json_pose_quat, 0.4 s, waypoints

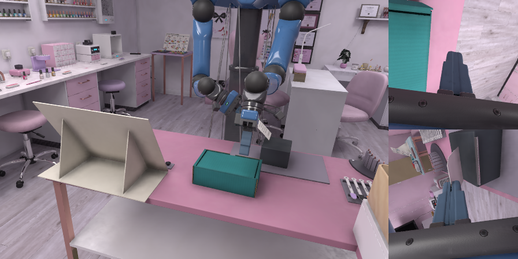R 469 105 172, 9 88 -47, -5 -47 -88, 0. L 768 117 163, 50 -2 -87, 87 -4 50, 0. Base. Camera 1536 164 546, -89 -25 -39, -28 96 4
{"right": {"position": [0.469, 0.105, 0.172], "rotation": [0.513, -0.857, 0.043, -0.026], "gripper": 0.000}, "left": {"position": [0.768, 0.117, 0.163], "rotation": [0.187, 0.699, 0.667, 0.177], "gripper": 0.000}, "base": [0.000, 0.000, 0.000]}

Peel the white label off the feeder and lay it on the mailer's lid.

{"right": {"position": [0.485, 0.099, 0.171], "rotation": [0.519, -0.847, 0.097, -0.061]}, "left": {"position": [0.767, 0.114, 0.163]}}
